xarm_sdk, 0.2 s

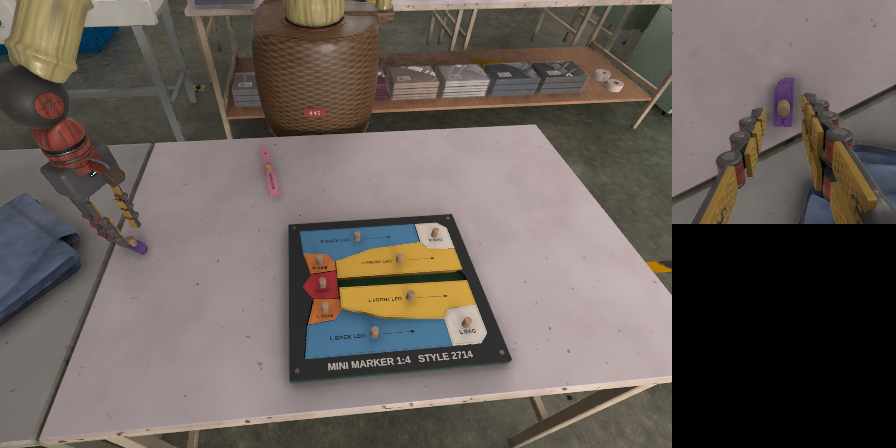R 632 -362 862, 0 0 -100, 92 -38 0, 35. Base. Camera 1087 53 1401, -65 1 -76, 0 100 1
arm.set_servo_cartesian([632.4, -361.9, 862.3, -179.9, -0.2, 67.6])
arm.set_gripper_position(223)
base.move(0.0, 0.0, 0.0)

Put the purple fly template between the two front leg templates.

arm.set_servo_cartesian([632.0, -361.7, 859.8, -179.9, -0.3, 67.7])
base.move(0.0, 0.1, 0.0)
